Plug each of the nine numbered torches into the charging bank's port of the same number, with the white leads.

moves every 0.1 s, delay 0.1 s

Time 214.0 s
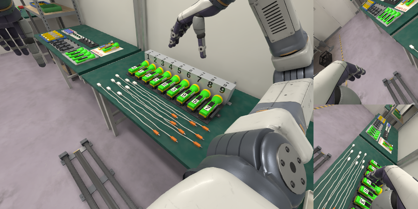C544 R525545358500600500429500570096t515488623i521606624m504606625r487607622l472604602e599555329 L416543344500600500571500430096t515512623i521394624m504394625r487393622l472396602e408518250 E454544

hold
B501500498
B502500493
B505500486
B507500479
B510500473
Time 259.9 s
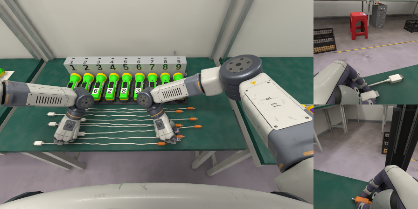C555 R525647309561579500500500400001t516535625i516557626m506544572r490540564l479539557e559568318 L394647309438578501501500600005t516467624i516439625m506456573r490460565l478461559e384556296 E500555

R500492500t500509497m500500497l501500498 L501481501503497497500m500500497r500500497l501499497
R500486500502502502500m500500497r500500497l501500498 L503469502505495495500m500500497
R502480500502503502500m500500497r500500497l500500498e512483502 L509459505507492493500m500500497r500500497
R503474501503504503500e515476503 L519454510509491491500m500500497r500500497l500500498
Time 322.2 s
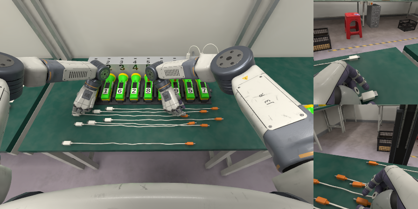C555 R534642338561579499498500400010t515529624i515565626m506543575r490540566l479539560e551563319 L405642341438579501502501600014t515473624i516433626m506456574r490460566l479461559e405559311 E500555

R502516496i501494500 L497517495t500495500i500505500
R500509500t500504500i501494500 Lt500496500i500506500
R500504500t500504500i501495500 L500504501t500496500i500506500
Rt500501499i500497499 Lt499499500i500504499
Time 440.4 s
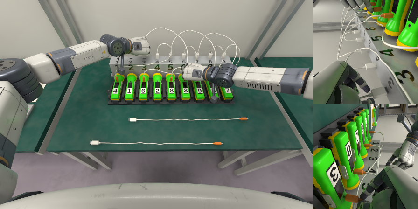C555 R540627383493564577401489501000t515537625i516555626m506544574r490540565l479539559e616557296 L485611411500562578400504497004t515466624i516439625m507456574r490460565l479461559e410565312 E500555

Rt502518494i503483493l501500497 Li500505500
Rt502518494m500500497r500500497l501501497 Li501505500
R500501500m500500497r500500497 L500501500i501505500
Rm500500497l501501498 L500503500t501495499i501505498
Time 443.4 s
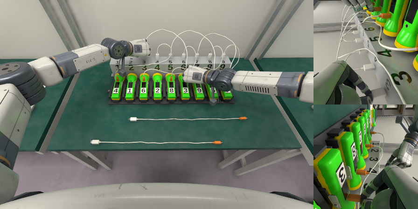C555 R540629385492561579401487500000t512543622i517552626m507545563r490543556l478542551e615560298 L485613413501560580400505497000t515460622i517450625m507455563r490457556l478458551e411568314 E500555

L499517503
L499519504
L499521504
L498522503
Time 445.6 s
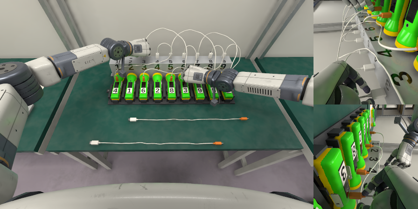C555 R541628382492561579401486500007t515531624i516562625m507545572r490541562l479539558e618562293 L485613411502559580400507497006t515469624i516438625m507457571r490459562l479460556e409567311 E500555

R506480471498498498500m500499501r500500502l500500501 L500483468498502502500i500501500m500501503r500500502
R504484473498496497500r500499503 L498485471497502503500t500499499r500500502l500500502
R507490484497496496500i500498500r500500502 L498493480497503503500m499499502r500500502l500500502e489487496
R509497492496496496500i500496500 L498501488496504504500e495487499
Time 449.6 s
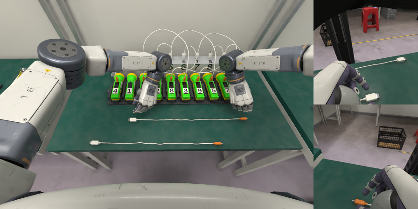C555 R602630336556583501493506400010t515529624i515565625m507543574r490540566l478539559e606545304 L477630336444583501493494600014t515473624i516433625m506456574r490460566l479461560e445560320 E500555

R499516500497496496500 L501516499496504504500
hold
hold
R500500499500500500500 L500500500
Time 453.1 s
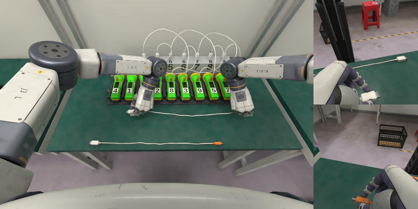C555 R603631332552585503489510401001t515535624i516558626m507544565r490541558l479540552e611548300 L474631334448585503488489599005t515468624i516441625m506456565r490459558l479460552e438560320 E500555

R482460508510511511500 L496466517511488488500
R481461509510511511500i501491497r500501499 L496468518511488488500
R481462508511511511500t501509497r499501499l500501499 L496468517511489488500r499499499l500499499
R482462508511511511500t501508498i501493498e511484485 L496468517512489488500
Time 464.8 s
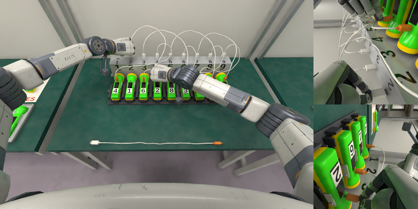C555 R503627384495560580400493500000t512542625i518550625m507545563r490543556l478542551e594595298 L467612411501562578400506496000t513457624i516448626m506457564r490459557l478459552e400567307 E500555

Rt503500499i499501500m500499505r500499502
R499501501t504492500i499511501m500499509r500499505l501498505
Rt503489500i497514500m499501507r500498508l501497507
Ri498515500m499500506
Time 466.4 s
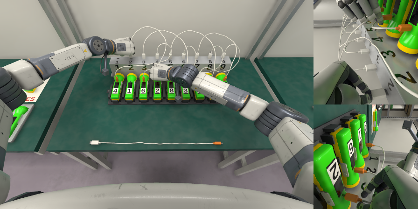C555 R502627385495561579400493500000t515535625i516558626m506543574r490540566l478539559e592594299 L467612411501562578400506496000t513457624i516448626m506456563r490458556l478458551e400567307 E500555

Rt500505500i501494500
Rt500506500i501493499
R500502501t500507499i501493498
Rt500507499
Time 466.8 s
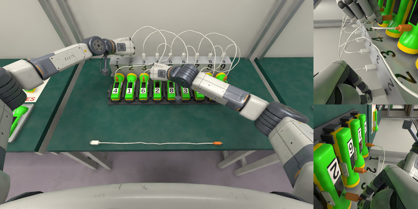C555 R502627385495561579400493500000t515539625i517553626m506543574r490540566l478539559e592594299 L467612411501562578400506496000t513457624i516448626m506456563r490458556l478458551e400567307 E500555

Rt500505499i500497499
Rt501510496i502490496m500500499r500500499
Rt502517493i503483493m500500497r500500497l501501498
Rt503520492i504479492
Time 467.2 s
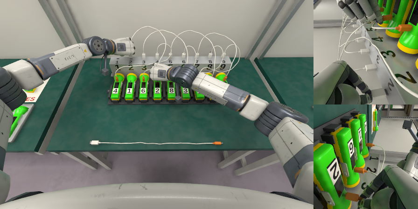C555 R503627385496561579400493500000t514541625i516553626m506543574r490540566l478539559e593594298 L467612411501562578400506496000t513457624i516448626m506456563r490458556l478458551e400567307 E500555

Rm500500497r500500497l501501497
R500503501m500500497r500500497 L498508500
R501508500t502521492m500500497l500500498 L498510500
R502513499m500500497r500500497l500500498 L497513500
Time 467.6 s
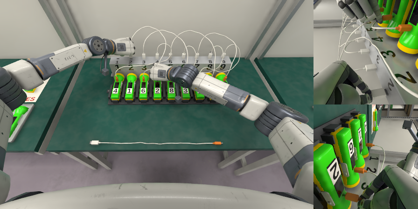C555 R503627385495561579400493500000t515540625i517551625m506543570r490540562l479540556e593594298 L467612411501562578400506496000t513457624i516448626m506456563r490458556l478458551e400567307 E500555

R503518499m500500497l500500498 L497516500
R504523499m500500497r500501497l500501498 L496519500
R504527499m500500497l500501498
R504528500m500500497r500501498l500501498e500506496 Lm500499500r499499499
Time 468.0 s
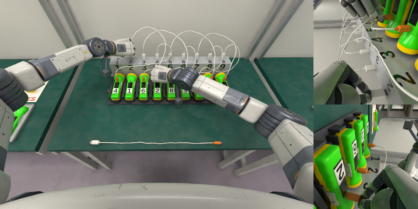C555 R503629386495559580400492499000t515540625i517551625m506543566r490540559l479540554e592596298 L467612412502561579400507497000t512456624i516448626m506456563r490458556l478458551e400568308 E500555

R504528501m500501498r499501498l500501498e500504498
Re500503498
Rm500501499r499501499
Rm500501499r500502499
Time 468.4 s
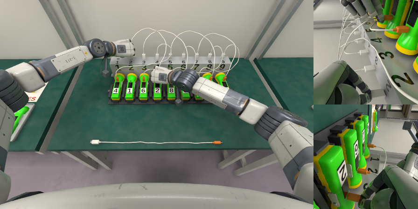C555 R503629386494557582400491499000t514541625i517551626m506544564r490542557l478541552e593597298 L467613412501561579400507497000t512455624i516447626m506455563r490457556l478458551e400569308 E500555

hold
L497516504
L496518505
L496520505
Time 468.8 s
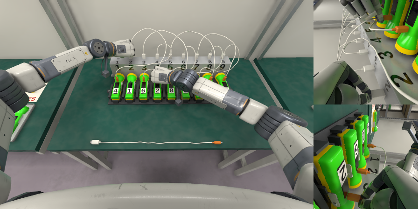C555 R503629386494557582400491499000t514541625i517551626m506545563r490543556l478542551e593597298 L467613412501561579400507496000t512455624i516447626m506455563r490457556l478458551e400569308 E500555

L496522504
L496523504
hold
L496523503
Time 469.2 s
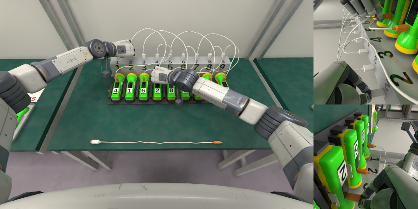C555 R503629386494557582400491499000t514541625i516552626m506545563r490543556l478542551e593597299 L466614413502561580400508496000t512455624i516447626m506455563r490457556l478458551e400570308 E500555

hold
hold
R502518502497501498500t503519492i503482492 L497514502498500501500t505485494i504519492r500500501
R501509502498500499500t502510496i502491496m500499504r500499502l500500501 L499507501499500501500t504494497i502511496m500501503r500501502l501501502
R500505501499500499500t501496499i499504499m500498507r500498506l501498505 L499502501t504507500i500497499m500502507r500502506l501502506
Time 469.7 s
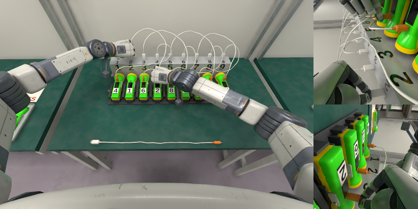C555 R503629385494557582400491499000t514541625i517552626m506545563r490543556l478542551e593597298 L466613412502560580400508496000t512456624i516447626m506455563r490457556l478458551e400570308 E500555

R500501500500500500500t501488500i498512500m500499507r500497509l501497506 L499499500500500500500t503514501i499489500m500500508r500502508l501503506
R500498495t501486500i498513500m500501505l501498506 L499496495t503515501i499487500m500500506r500501507l501501506
R500493489t501487500i498513500m500501504r500499505e507499496 L500492489t502513500i499488499m500499504l500500504
R503485478500499499500t500495500i499505500m500500502 L500484478499501501500t500505500i499494500r500500502l500500502
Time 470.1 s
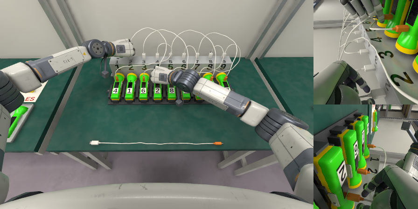C555 R504628383494558582400491499008t515531624i515563625m506544571r490540564l479539558e594598294 L467612409502560580400508497008t515469625i516437625m506456571r490460564l479461558e398568305 E500555

R507481468498498497500t500499500i500501500m500500502l500500502 L498481467498502502500i500499500m500500502r500500501l500500501e477465489
R516481462495494494500t500502500i500498500m500500502l500500501 L493485456494506506500t500499500i500501501
R524484462491491491500t500502500 L489493451491509509500t500499500m500501501r500500501
R530488464489489488500i500499500m500499501 L486499450488512511500
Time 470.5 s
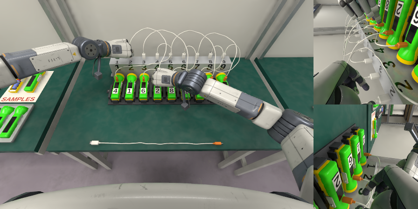C555 R507622371493561579400496495011t515528624i515565625m506544573r490540566l479539559e601595292 L465606396502564577400503501012t515472624i515434626m506456574r490459566l478461559e390557301 E500555

R531490466488488487500 L486502452488513512500
R531491467487487487500e527461497 L486502454488513513500
R532491467487487487500e524464495 L486503453487513513500t500501500i500499500
R531491467487488487500 L486502454487513512500
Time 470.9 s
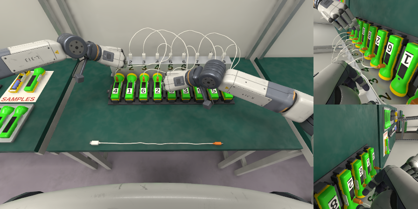C555 R519618356493574567403511478010t515529624i515564625m506543574r490540566l479539559e614580290 L459607377503575566402488518011t515472624i516435626m506456574r490460566l479461559e382552293 E500555

R531492467487488487500 L486503454487514512500
R530491468487488487500 L486503454487514513500
R531491468488488487500 L487503454487513513500
R530492469488488487500 L488503455487513513500
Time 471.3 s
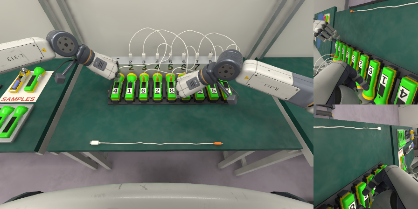C555 R530615345496583555409520463010t515529624i515564625m506543574r490540566l479539559e621570287 L454608361500584555409478535013t515473624i516434626m506456574r490460566l479461559e377549288 E500555

R529493469488488486500 L488503456487513512500t500501500i499499500e497490495
R526495471487488486500 L488504459487513512500
R524497473487488487500 L489506462487513513500
R523500476487488487500 L491507465487514513500
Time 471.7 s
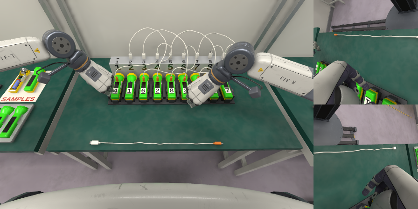C555 R542612331505592540423529443010t515529624i515564625m506543574r490540566l479539559e624565285 L448610342493592539422470555014t515473624i515434626m506456574r490460566l479461559e375545286 E500555

R521502478487488487500 L492507468487514513500
R519504480488487487500 L493509471487513512500
R517506482488487487500 L493510473487512512500
R515508484488488486500 L494511476488513512500
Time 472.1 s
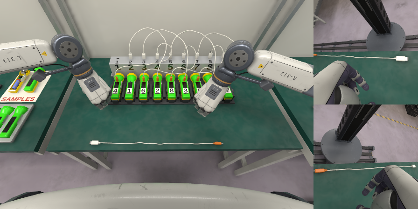C555 R550613321515595526439530427010t515529624i515564625m506543574r490540566l479539559e623563286 L444613329482595526439469573014t515474624i515434626m506456574r490460566l479461559e377544288 E500555

R512510486488489486500 L495512479488513513500
R511512487488488487500 L496513482488513513500
R510513488488488487500 L496513483488512513500
R510513488488488487500e486499515 L496513483488512512500
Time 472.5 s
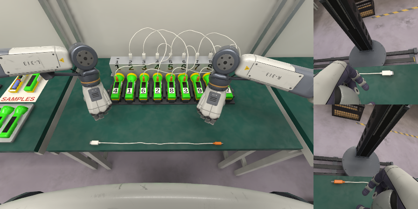C555 R556617315529595515457526414010t515529624i515564625m506543574r490540566l479539559e619563291 L442617320470594515459472587014t515474624i515433626m506456574r490460566l479461559e383544294 E500555

R510513488488488487500e484493517 L497513482488512512500
R510513488488488487500e484485518 L497513482488513512500
R510514487488488487500e481486519 L496514482488513513500
R510517488488488487500e478487520 L496516484488513513500
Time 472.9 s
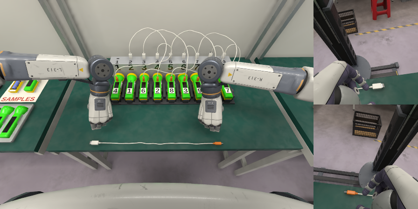C555 R560622310543590505476517405010t515529624i515564625m506543574r490540566l479539559e614562297 L440622313456590507478482596014t515474624i515433626m506456574r490460566l479461559e390546302 E500555

R508521489488489487500e474491521 L497521486488512512500
R505527494490490488500e468493523 L499527490489511511500
R502531497491491490500e467501521 L500531495491510510500
R500527499494493493500 L501527498493508507500
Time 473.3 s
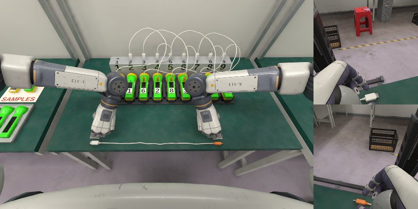C555 R563629306556583500490506401010t515529624i515564625m506543574r490540566l479539559e604557306 L438629308444583502494493600014t515474624i515433626m506456574r490460566l479461559e400552309 E500555

R500519500496496496500 L501519500496505504500
R500509499498498498500 L500509500498502502500
L500504499
hold
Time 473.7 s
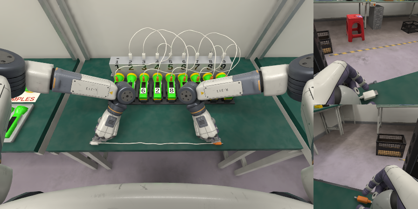C555 R564637306562578498498500400010t515529624i515564625m506543574r490540566l479539559e596560309 L438637308438579501502500600014t515474624i515433626m506456574r490460566l479461559e407558312 E500555

L500500500
hold
hold
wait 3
R502504497 L498504497
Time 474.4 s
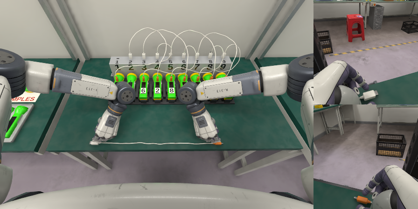C555 R564637306562579498498500400010t515529624i515564625m506543574r490540566l479539559e596560310 L438637308438579501502500600014t515474624i515433626m506456574r490460566l479461559e407558312 E500555

R504509493 L496509494
R505517488500499501500 L494517489e498507498
R506522486t500504500i500496500 L492522487t500495500i501507500e499510498
R504521490 L494522490
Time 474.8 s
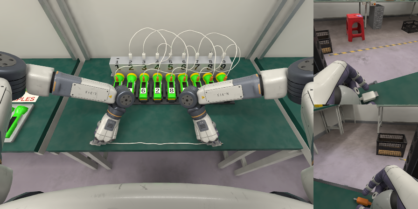C555 R565642303561579499498500400010t515529624i515564625m506543574r490540566l479539559e597562309 L436642305438579501502500600014t515474624i515434626m506456574r490460566l479461559e407560312 E500555

R502516496t500504500i500496500 L497516496t500495500i501507500
R500509500t500504500i501495500 L500509500t500495500i501507500
R500504500 Lt500498500i500502499
Rt500504500i501495500 Lt500496499i501507498r500500499
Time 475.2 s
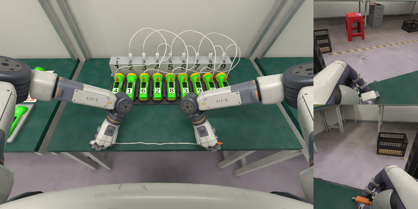C555 R566647301561579499499500400003t516534624i516559626m506543574r490540566l479539559e597566308 L435647303438579501502500600006t516468625i516439627m506456574r490460566l479461559e407563311 E500555

Rt500503499i500497499 Lt500491497i502512496m500500497r500500497l500500498
Rt500508497i501493497m500500498r500500498l500500498 Lt500487496i502515495l501500497
Rt500512495i501489495m500500497r500500497l501500497 Lm500500497r500500497
Rt500513496i502489496m500500497 L499501500t500487496i502515495m500500497r500500497l501499497
